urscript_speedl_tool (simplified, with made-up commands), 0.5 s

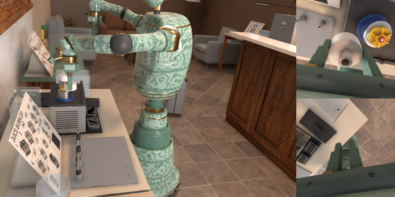R -334 331 1846, 0 100 0, 34 0 94, 14. L -339 482 1238, 1 100 0, -28 0 96, 58. Base. Camera 762, 4 38 92, 99 -10 0

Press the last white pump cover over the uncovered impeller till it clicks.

right: speedl(in_tool([0.000, 0.000, 0.000, 0.00, 0.00, 0.00]), a=5)
right: rq_move(223)
left: speedl(in_tool([0.051, 0.131, -0.005, 0.00, 0.00, 0.00]), a=5)
left: rq_move(144)
set_base([0.000, 0.000, 0.000])
